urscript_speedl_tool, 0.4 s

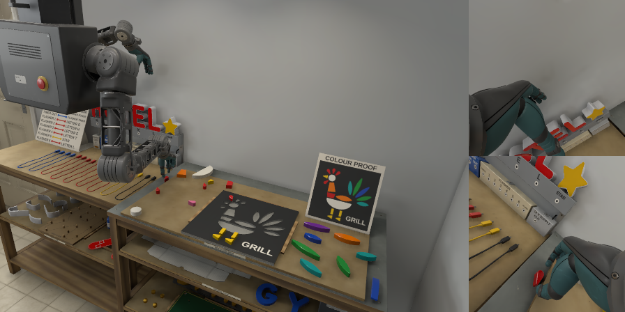R -286 691 1388, 1 100 1, 22 -1 97, 27, tips 15 18 124, 15 76 125, 6 43 74, -10 40 66. L -442 256 1621, 0 100 0, -41 0 -91, 96, tips 15 12 123, 21 -106 124, 4 -106 125, -13 -107 122. Base. Camera 737, 3 38 92, 100 -7 0

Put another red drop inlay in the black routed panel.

speedl(in_tool([0.000, 0.002, 0.050, 0.03, 0.00, 0.02]), a=5) # right
rq_move(184) # right
set_thumb([0.000, 0.000, 0.000]) # right
set_index([0.000, 0.000, 0.000]) # right
set_middle([0.000, 0.000, 0.000]) # right
set_ring([0.000, 0.000, 0.000]) # right
speedl(in_tool([0.000, 0.000, 0.000, 0.00, 0.00, 0.00]), a=5) # left
rq_move(0) # left
set_thumb([0.000, 0.000, 0.000]) # left
set_index([0.000, 0.000, 0.000]) # left
set_middle([0.000, 0.000, 0.000]) # left
set_ring([0.000, 0.000, 0.000]) # left
set_base([0.000, 0.000, 0.000])
